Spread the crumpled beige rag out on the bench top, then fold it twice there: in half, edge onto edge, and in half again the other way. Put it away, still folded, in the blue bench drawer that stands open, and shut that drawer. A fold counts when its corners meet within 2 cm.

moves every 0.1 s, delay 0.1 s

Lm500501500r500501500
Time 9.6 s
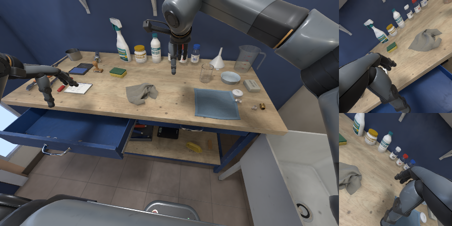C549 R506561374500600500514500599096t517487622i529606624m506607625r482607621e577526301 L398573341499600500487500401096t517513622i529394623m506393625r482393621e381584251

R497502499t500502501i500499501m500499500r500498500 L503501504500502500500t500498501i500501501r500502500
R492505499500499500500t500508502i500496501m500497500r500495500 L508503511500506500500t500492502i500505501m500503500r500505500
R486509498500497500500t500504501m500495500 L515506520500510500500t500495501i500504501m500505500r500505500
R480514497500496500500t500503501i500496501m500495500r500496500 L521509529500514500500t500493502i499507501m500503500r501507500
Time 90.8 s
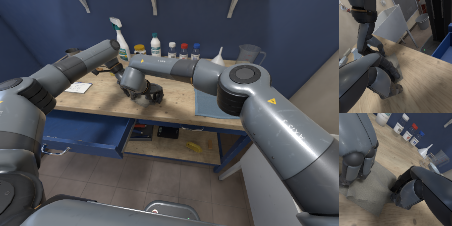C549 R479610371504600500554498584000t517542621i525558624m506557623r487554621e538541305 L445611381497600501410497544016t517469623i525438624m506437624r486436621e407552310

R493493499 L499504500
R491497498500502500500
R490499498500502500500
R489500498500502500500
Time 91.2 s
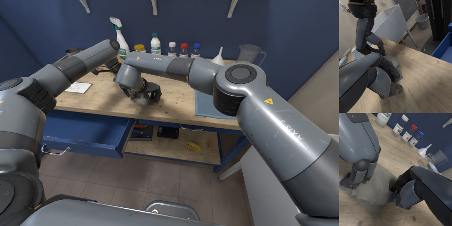C549 R476608370504600500556498583000t517542621i525558624m506557623r487554621e535540305 L445611381497600501410497544016t517469623i525436624m506437624r486436621e407552310

R490501499500502500500
R494501499 Li500495502
R498500500500501500500
hold
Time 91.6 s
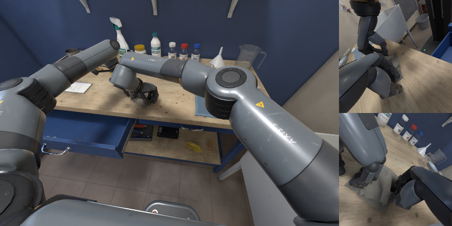C549 R473608369504600500558498581000t517542621i525558624m506557623r487554621e531541303 L445611381497600501410497544016t517469623i525436625m506437624r486436621e408552310

hold
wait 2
R500501502
hold
hold
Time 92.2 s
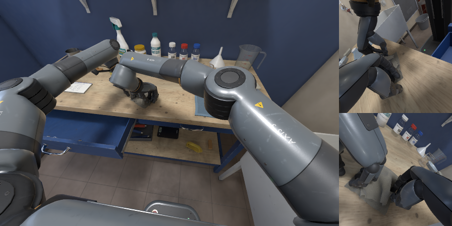C549 R472608370504600500559498581000t517542621i524558624m506557623r487554621e530541303 L445611381497600501410497544016t517469623i525437625m506437624r486436621e407552310

hold
L499496500
L496487501500499500500
L490480504500495500500i500499499
L484478506500491499500i500504498e495488498
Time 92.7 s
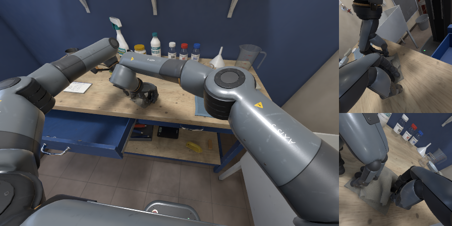C549 R472608369504600499558498581000t517542621i524558624m506557623r487554621e530541302 L444608380497600501410497543018t517469623i525432626m506437624r486436621e407551309

L480481507500488498500
L480487507500488498500i500503499
L484493506500490499500i500502500
L490495504500493499500
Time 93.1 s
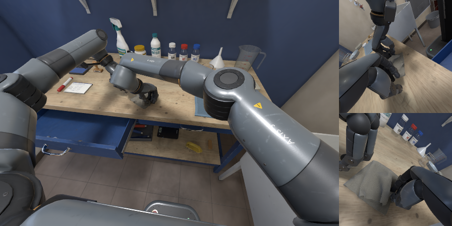C549 R472609370504600500558498581000t517542621i524558624m506557623r487554621e530542303 L436601384499600501404499528016t517469623i525436624m506437624r486436621e404548308

hold
L499499500500499500500
hold
hold
